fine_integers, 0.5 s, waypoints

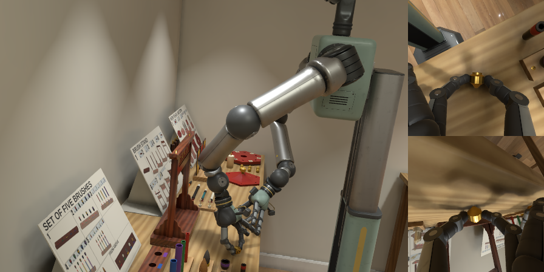R 324 31 21, 57 49 -66, -57 82 11, 22, tips 0 -23 145, 23 99 133, 0 17 147, -23 102 129. L 321 249 22, -39 18 -91, 51 86 -5, 23, tips 0 23 145, 23 -102 129, 0 -18 147, -23 -102 129. Base. Camera 283 1555 743, 13 -96 -25, -98 -16 9
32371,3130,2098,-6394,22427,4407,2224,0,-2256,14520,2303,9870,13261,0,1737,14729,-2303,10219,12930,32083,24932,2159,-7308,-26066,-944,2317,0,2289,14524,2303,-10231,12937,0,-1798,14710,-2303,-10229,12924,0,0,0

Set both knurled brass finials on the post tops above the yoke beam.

32326,3130,3053,-6394,22427,4410,511,0,-1256,14120,2303,9005,13869,0,230,14151,-2303,9018,13849,32117,25009,3102,-7313,-26070,-941,540,0,1122,14123,2303,-9277,13735,0,-259,14146,-2303,-9306,13729,1,6,2
